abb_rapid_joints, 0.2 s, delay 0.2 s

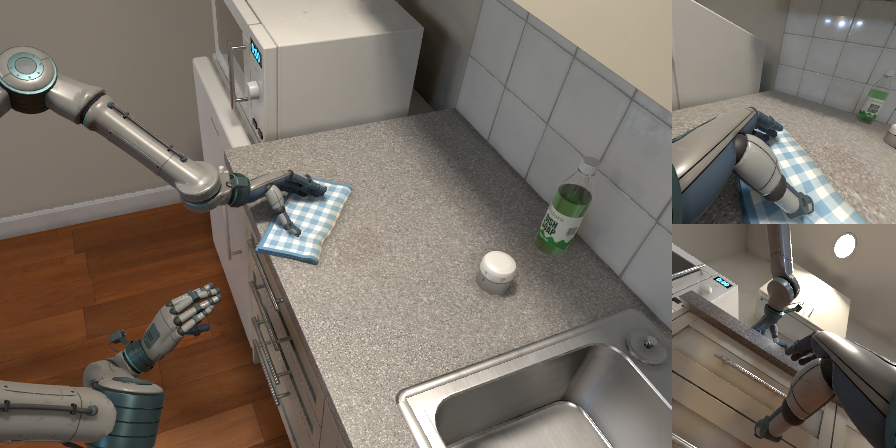R joints 60 15 49 86 -108 143 -105, 504 -9 27, 97 5 -23, 23 1 97, 93, tips 15 -10 122, 21 103 119, 4 105 122, -12 105 119, -28 102 98. L joints 100 24 56 82 1 45 -23, 744 16 176, 54 -62 -57, -82 -55 -18, 93, tips 15 10 122, 21 -103 119, 4 -105 123, -12 -106 119, -27 -95 101. Torso joints 783. Camera 319 -686 944, 41 58 -70, 85 -52 7
T_ROB_R: MoveAbsJ [59.7,15.2,48.7,86.0,-108.2,143.1,-105.1], vmax, fine, tool0;
T_ROB_R: g_MoveTo 93.1;
T_ROB_R: Set_thumb [15.0,-10.1,121.9];
T_ROB_R: Set_index [21.2,103.4,119.0];
T_ROB_R: Set_middle [3.7,105.5,122.5];
T_ROB_R: Set_ring [-12.4,105.4,119.4];
T_ROB_R: Set_little [-28.3,101.5,98.4];
T_ROB_L: MoveAbsJ [99.9,24.0,55.6,82.0,1.0,44.7,-23.4], vmax, fine, tool0;
T_ROB_L: g_MoveTo 93.1;
T_ROB_L: Set_thumb [15.3,10.0,121.7];
T_ROB_L: Set_index [21.3,-103.4,119.0];
T_ROB_L: Set_middle [4.0,-105.0,122.9];
T_ROB_L: Set_ring [-12.2,-105.5,119.0];
T_ROB_L: Set_little [-27.0,-95.2,100.7];
Set_torso [783.5];

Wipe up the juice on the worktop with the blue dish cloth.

T_ROB_R: MoveAbsJ [59.7,15.1,48.6,85.9,-107.9,143.0,-104.9], vmax, fine, tool0;
T_ROB_R: Set_thumb [14.8,-9.7,122.0];
T_ROB_R: Set_index [21.3,103.4,119.1];
T_ROB_R: Set_ring [-12.6,105.3,119.5];
T_ROB_L: MoveAbsJ [101.7,33.1,54.0,91.2,-4.2,43.7,-21.3], vmax, fine, tool0;
T_ROB_L: Set_thumb [11.3,10.8,121.3];
T_ROB_L: Set_middle [4.0,-104.9,122.9];
T_ROB_L: Set_ring [-13.3,-105.6,119.8];
T_ROB_L: Set_little [-30.8,-90.0,102.6];
